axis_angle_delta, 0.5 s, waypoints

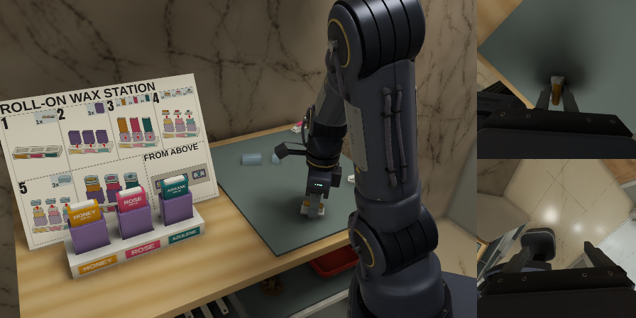R 434 -296 256, 0 0 -100, 0 -100 0, 110. L 241 336 25, 0 0 -100, 100 6 0, 23. Base. Camera -472 318 595, 81 23 -54, 29 -96 3

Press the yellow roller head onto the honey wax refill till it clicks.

right position: 0.0 0.0 0.0; rotation: 0.20 -0.98 -0.01 0.1
left position: -0.6 1.9 9.1; rotation: 0.05 -0.04 1.00 3.8; gripper: 0.0
base: 0.0 0.0 0.0
